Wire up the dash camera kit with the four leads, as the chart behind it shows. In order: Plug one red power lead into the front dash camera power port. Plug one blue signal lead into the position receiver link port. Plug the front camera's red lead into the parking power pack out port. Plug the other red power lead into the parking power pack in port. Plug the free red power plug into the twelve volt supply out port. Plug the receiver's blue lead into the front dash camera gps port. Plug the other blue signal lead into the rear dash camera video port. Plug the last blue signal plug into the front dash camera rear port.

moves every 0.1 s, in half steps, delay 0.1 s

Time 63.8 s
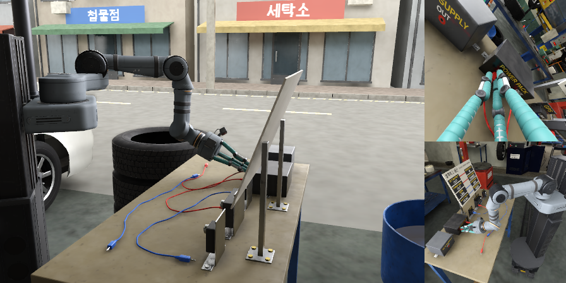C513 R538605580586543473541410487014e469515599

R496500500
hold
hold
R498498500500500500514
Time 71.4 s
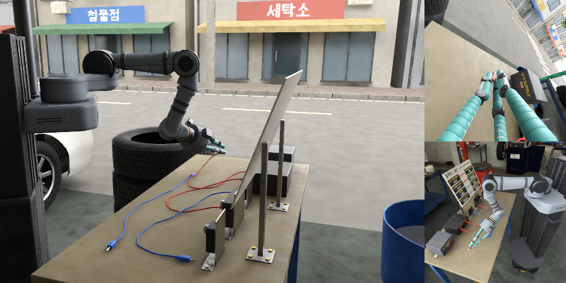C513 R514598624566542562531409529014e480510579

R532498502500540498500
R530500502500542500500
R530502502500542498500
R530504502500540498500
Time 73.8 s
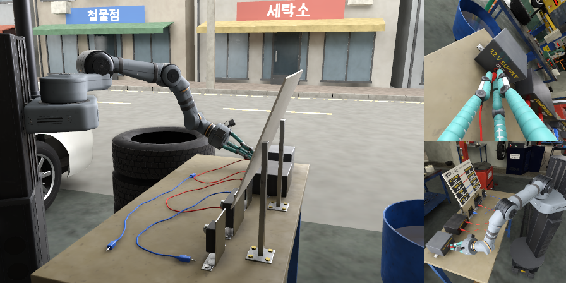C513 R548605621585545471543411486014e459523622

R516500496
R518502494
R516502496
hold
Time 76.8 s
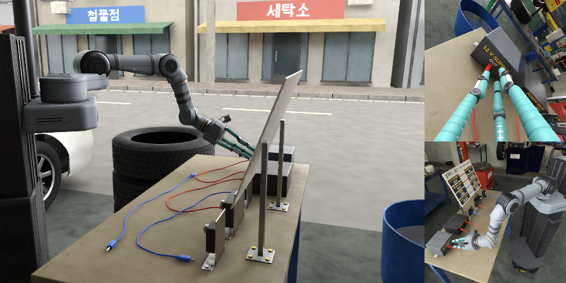C513 R541599615584547473545412485028e458512621

R454494400502502508500
R454494400502502508500
R454494398502502508500
R454494398502502510500
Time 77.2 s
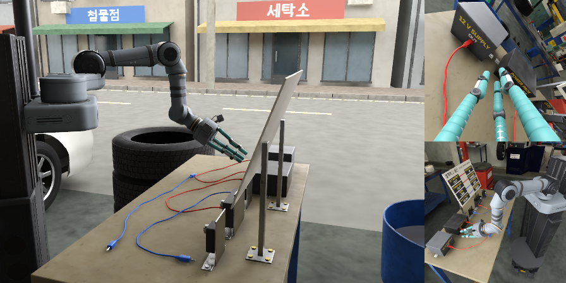C513 R531598595581552474550415483028e460501610

R454494400502502510500
R456494400502502508500
R456496398502502506500
R456498398500500506500
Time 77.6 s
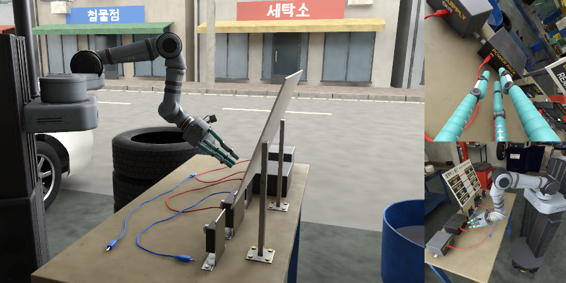C513 R521596573577558474555419481028e464494593

R456498400500500504500
R458498400502502504500
R458500400
R460502398
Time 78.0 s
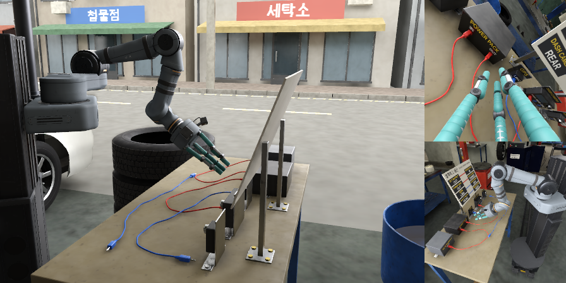C513 R512596552575561475558421480028e467493569

R460502400
R460502400e458510364
R462504398500500498500e444512364
R460506398498500496500
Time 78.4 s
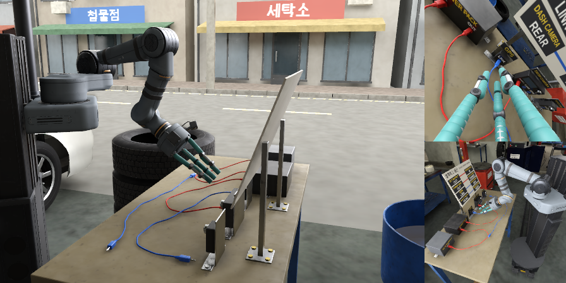C513 R503596530575561474558421480028e462494540

R462508398498500496500
R464508398500500496500
R464508398498500494500
R462510398498500492500e414520400
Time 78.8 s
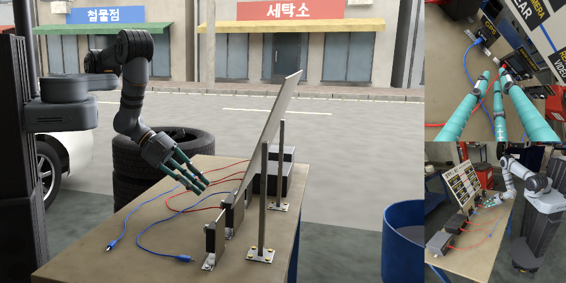C513 R495597507576559473555419481028e447498512

R464510398498500492500e418524414
R464512398498500492500
R464512400498500492500
R464510400498500492500
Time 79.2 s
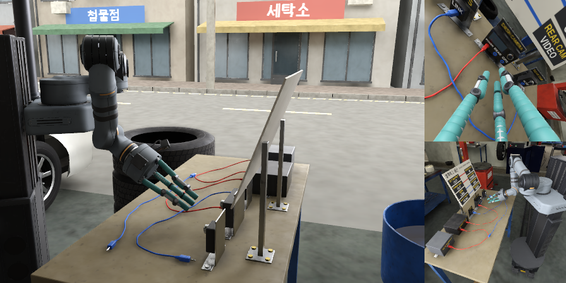C513 R487600485580553472551415483028e430503493

R466512398496500492500
R466512398496500490500
R466510402496500490500
R466510408498500492500
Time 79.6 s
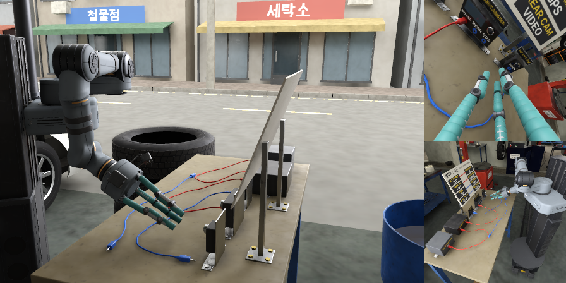C513 R479602463583547471545412485028e418509483

R474508428498500494500
R482506450498502496500
R492502474
hold
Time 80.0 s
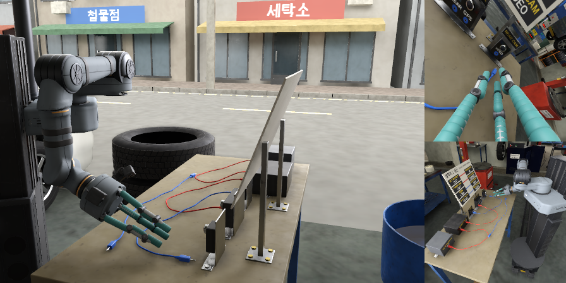C513 R473604447586542471540409486028e412514476

hold
hold
R520504494
R540510486500498500500
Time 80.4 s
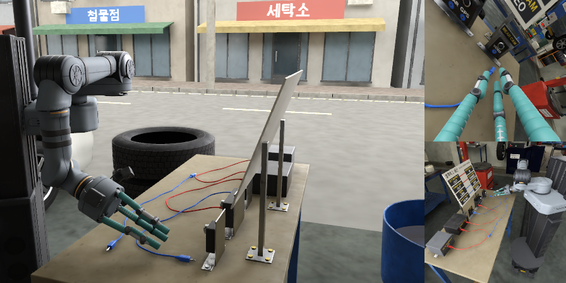C513 R473604446586542470540409486028e412515475

R550514484
R544514484498498500500
R532516488
R518520492
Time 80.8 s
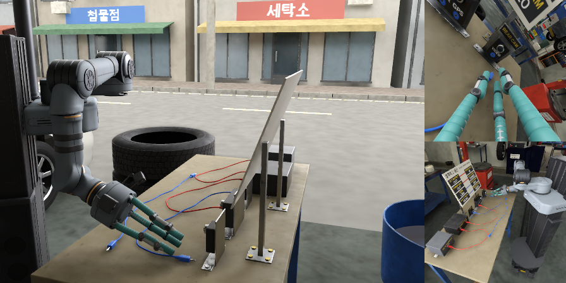C513 R482607443586542472540409487028e420518474

R508522496
R504522498500500500472
R502516500
hold
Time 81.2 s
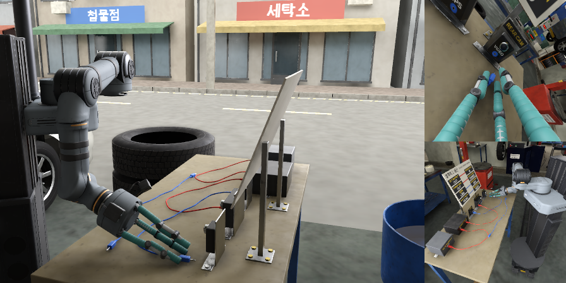C513 R485611442586542472540409488028e422522473

R500510500502502502500
hold
hold
R500508496
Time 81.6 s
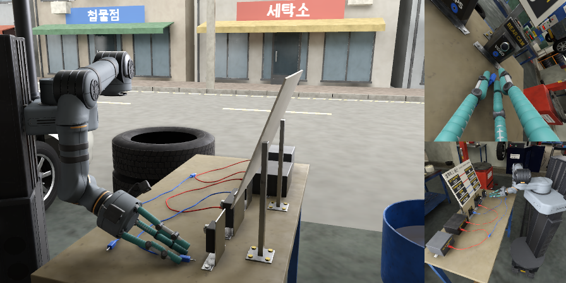C513 R485611442587541471539409488022e422523473

hold
hold
hold
hold
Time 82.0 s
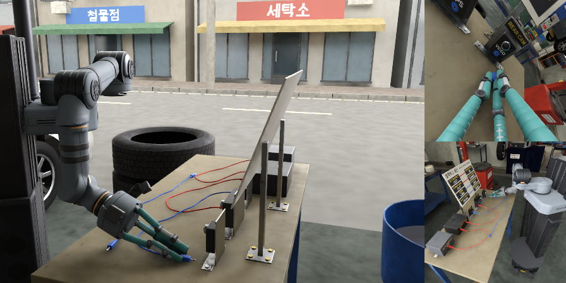C513 R485612442586541471540409487015e422523473

R494484500
R488464508498500502500
R488452530490500504500
R492452552484500504500
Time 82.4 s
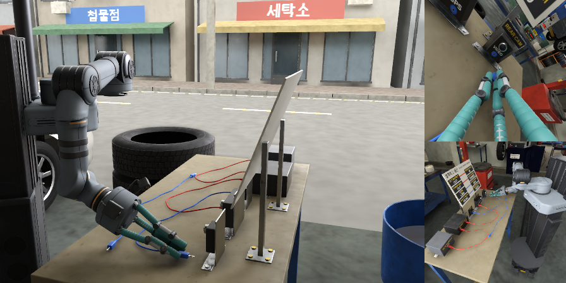C513 R484608443586542471540409488014e421519474

R498458574476498506500
R504464586472498508500
R510476592470498508500e514486562
R514490592468498510500
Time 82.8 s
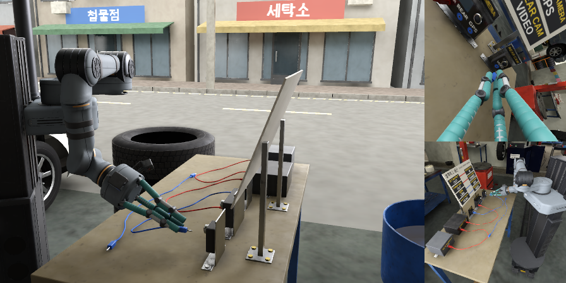C513 R483599457584541464545411502014e421510483

R522506590466500510500
R530522584466500510500
R536532574470500508500
R538532562474500508500
